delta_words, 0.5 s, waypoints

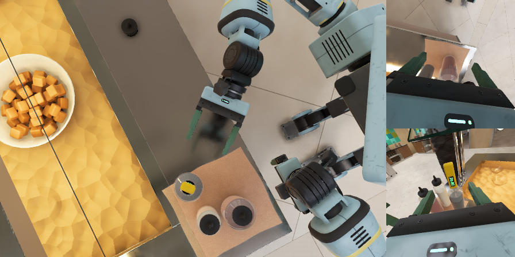R 29 954 88, -38 27 -88, -92 0 40, 81. L 225 1006 -11, 0 100 0, 46 0 -89, 110. Camera 1259, -1 99 12, 100 1 0

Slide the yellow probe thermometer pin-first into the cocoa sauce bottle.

done
